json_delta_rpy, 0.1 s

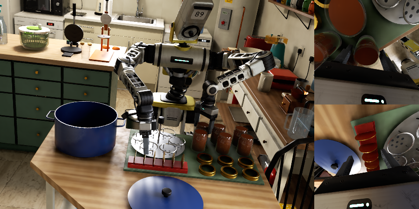R 630 -141 101, 11 14 -98, -99 -1 -11, 82. L 364 126 85, 0 0 -100, -76 -65 0, 80. Base. Camera 1859 -167 817, -92 4 -39, -1 99 12

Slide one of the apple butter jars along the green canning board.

{"left": {"position": {"x": 0.2, "y": -0.2, "z": -0.3}, "grip": 0.54}}
